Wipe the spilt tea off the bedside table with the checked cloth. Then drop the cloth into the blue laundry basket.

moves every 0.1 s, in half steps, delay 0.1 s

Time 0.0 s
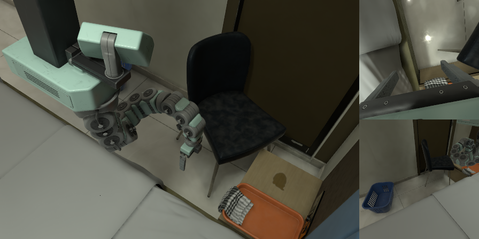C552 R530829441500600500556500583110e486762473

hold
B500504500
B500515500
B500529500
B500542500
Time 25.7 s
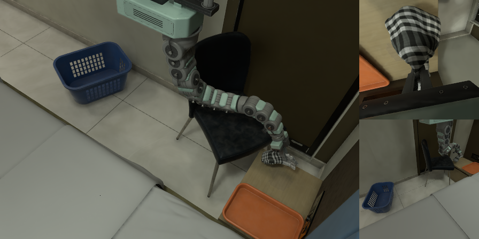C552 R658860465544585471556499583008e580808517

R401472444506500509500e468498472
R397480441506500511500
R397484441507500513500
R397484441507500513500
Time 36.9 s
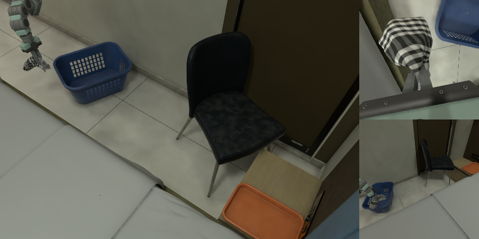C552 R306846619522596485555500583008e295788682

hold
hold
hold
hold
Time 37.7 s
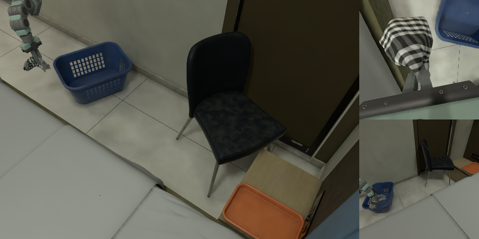C552 R306846619522596485555500583008e295788682

hold
hold
hold
hold
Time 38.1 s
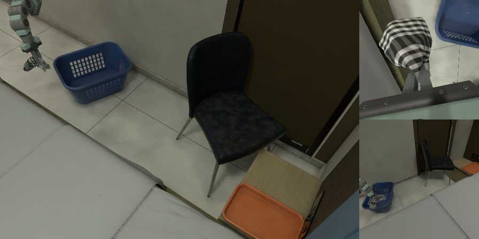C552 R306846619522596485555500583008e295788682

hold
hold
R505506513e507492515
R512512530500500502500
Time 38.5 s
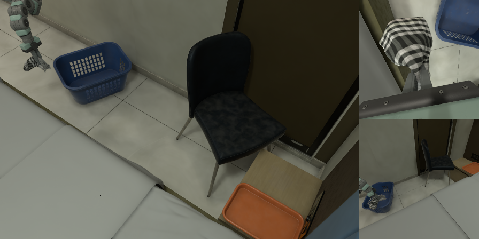C552 R306846619522596485555500583008e295788683

R524524554503500504500
R530532572503500506500
R536538585503500506500
R540540594503500506500
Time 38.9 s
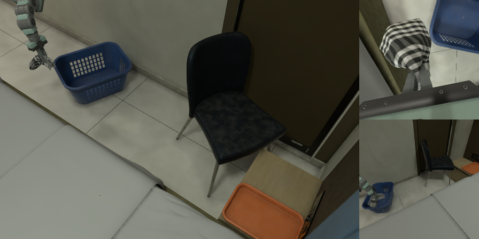C552 R313854636518598487555500583008e297789697

R543542598503500506500
R541542598503500506500e489528583
R541544598505500505500e486528578
R540542596505500503500e485526570
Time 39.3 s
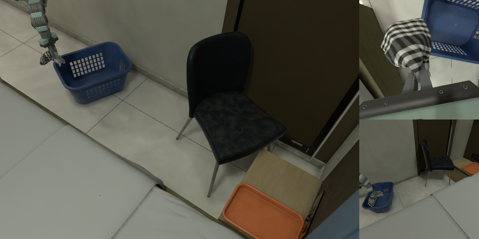C552 R321863656514598490556500583008e296794714

R545542598505500503500e484524566
R543542598503500506500e485520562
R541544598505500505500e486522554
R541542598505500503500e489518549
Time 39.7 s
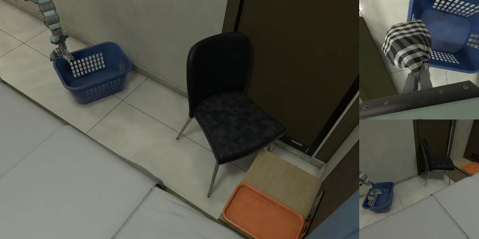C552 R330872676511599492556500583008e293799727

R541542598505500503500e490520545
R541542598505500505500e493520538
R540544594e498518533
R539552590505500503500
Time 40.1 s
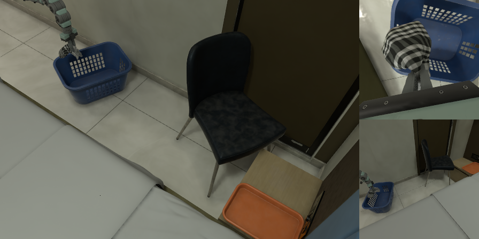C552 R338880694507600494556501583008e292803735

R536564583505500503500
R532578571505500505500
R524592553505500503500
R517600536504500501500
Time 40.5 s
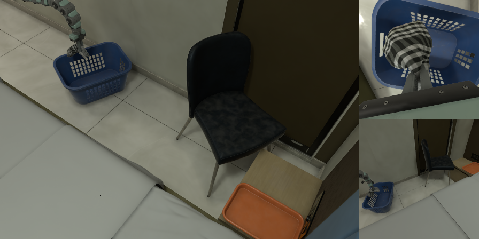C552 R344896710503600496556501583008e294809736

R507608517504500501500
R503610506504500501500
R504604497504500499500
R502592498504500499500
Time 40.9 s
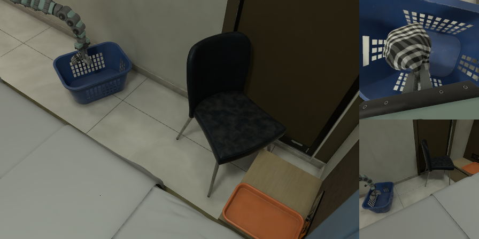C552 R345919712500600498556501583008e297819725

R500570498504500499500
R501546496
R503522495
hold
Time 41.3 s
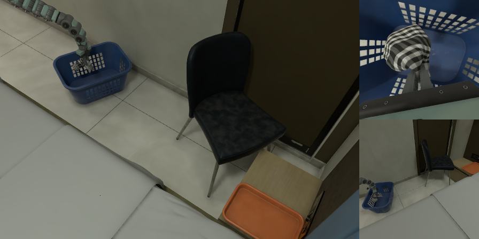C552 R345930712500600500556500583008e301822715

R498500500
hold
hold
R500500500500500502540
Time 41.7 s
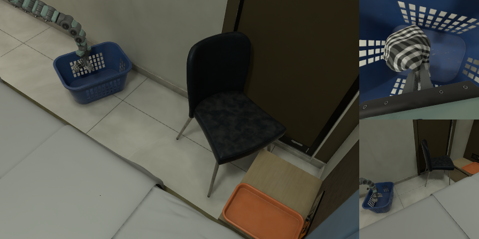C552 R345930712501600500556500583008e300822715

R500500500500500502540
R502500498500500500540
R502500498500500500540
R500500500500500500540
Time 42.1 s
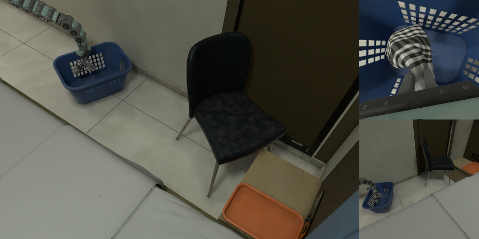C552 R345930712500600500556500583030e301822714

hold
hold
hold
hold
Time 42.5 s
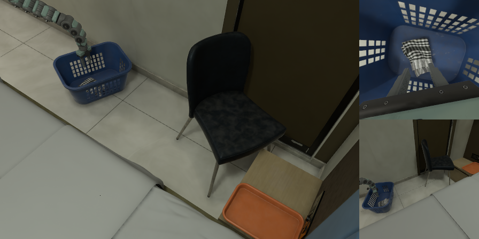C552 R345930712500600500556500583048e301822714

hold
hold
hold
hold
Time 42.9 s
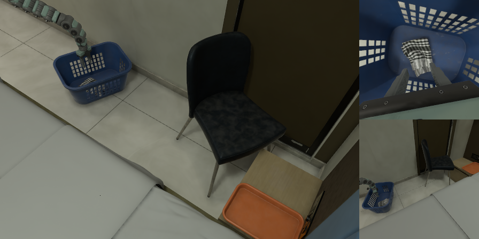C552 R345930712500600500556500583061e301822714

hold
R500494500500500500505
R502480500
R502460500500500500512
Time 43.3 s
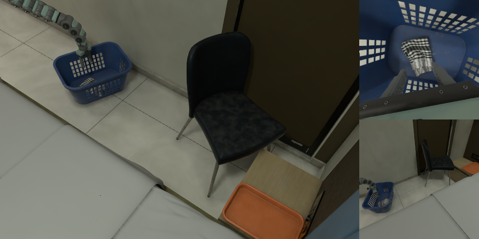C552 R345928712500600500556500583066e300821716

R502436500
R506414499500500500519
R506400497
R505396495498500502519
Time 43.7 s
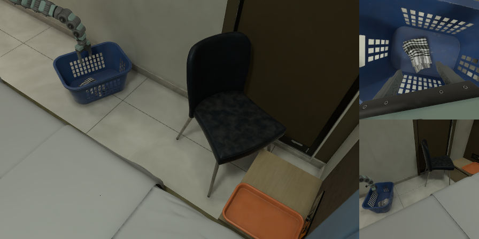C552 R346911711501600501557499582093e297816727

R503402495
R506418499498498502508
R506440499
R506462499
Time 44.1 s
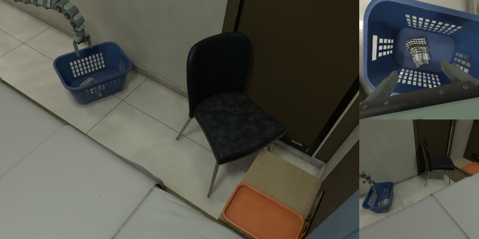C552 R347893711500600500556499583110e297807733

hold
hold
hold
hold
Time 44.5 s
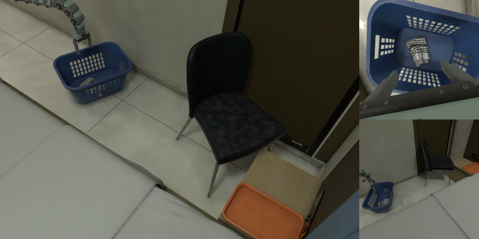C552 R347892711500600500556500583110e298806733

hold
hold
hold
hold
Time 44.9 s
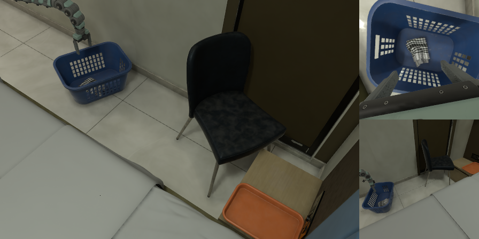C552 R347892711500600500556500583110e298806733

hold
hold
hold
hold
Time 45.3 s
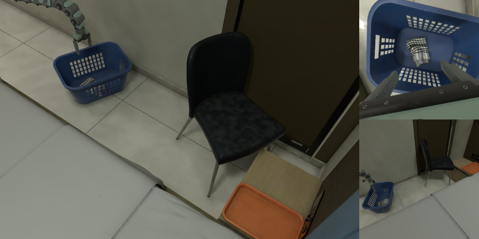C552 R347892711500600500556500583110e298806733

hold
hold
hold
hold
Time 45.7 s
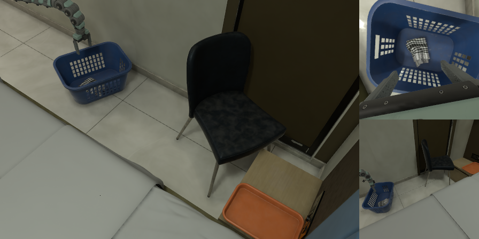C552 R347892711500600500556500583110e298806733

done
